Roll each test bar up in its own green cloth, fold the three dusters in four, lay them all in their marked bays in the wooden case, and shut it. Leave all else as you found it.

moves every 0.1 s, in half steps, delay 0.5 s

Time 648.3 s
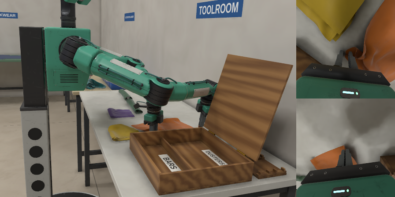C514 R568628606490598518524520405002e507565531 L506637579502600504551495586017e476562663

L501500506
L501500508
L501500508500500498497
hold
L500500504500500500505
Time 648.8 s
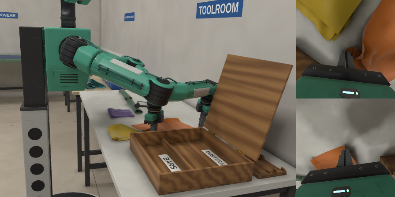C514 R568628606490598518524520405002e507565531 L506637580502600505551495586005e476562664

hold
L498500504500500500495
hold
hold
L498500502
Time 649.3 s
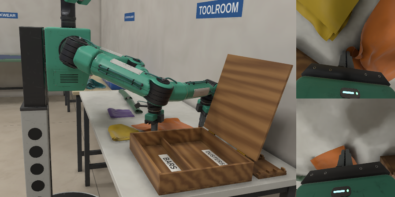C514 R568628606490598518524520405002e507565531 L507636581503600504551495586002e476562665

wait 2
R500488498 L496478502502492496500
R502478496498500500500 L494458503503482494500e508472499
R501470494496500498500 L490442503505478491500
R500464496494500499500 L490434503505474490500
R496452502492500499500 L489428509503472488500
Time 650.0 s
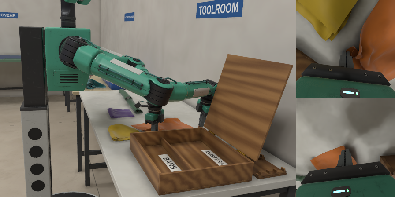C514 R568628605490598519524521405002e507565531 L507636581502600504551495586002e476562666

R495444512492500497500 L488424519499470488500
R492434523492500497500 L487420531499468488500
R491424529490500497500 L484418542499468488500e510456543
R489420533490500499500 L482420548497470488500
R487422535492500499500e517460535 L483422552497472488500
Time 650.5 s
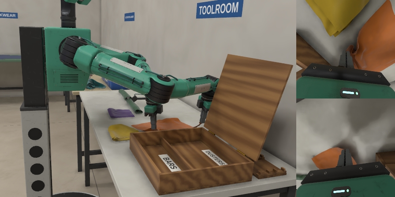C514 R569621604490598515524517404002e507563530 L506624582509599509534489593001e478555666

R488426541492500499500e516458539 L483424554495474492500
R486428545492500499500 L483426554493476495500
R485428554494500499500 L483430558491478495500
R483428558496500498500 L481430562491480493500
R481430562496498498500 L480432566491482495500
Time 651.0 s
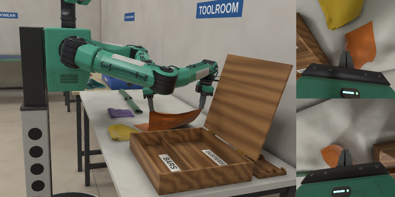C514 R567603611492599507524509403002e511555535 L503603592517598510505489599001e481545677

R480434564494498499500 L480434568493484495500e488468569
R482438566 L480440568494488497500e482444570
R482444568 L480446568496492498500e478442568
R480450568 L478452570e474458569
R478456572 L478456572500498500500e470476573
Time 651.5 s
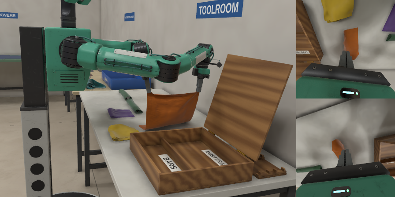C514 R564584624494600501524503403002e515544546 L498584607522597507484496599001e480537693

R479452576 L479454576
R477458578 L477458580e459464576
R479460576 L477464576e452450575
R480466568 L478466568
R483472556 L481472556
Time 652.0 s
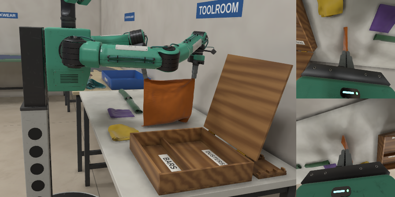C514 R559569642494600499525500403002e516536563 L494569625524597505476501597001e475525712

R488480541 L488480541
R492488521 L494488521
L496494504
hold
hold
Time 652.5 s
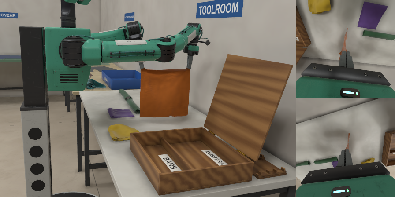C514 R554559662494600499525500403002e513528582 L488559645524597505476501597001e464515732

hold
hold
L498500498
R498498496
hold
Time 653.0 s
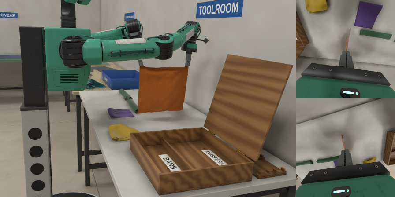C514 R553557666494600499525500403002e511525588 L487557649524597505476501597001e460515737

hold
hold
L498498498
hold
hold
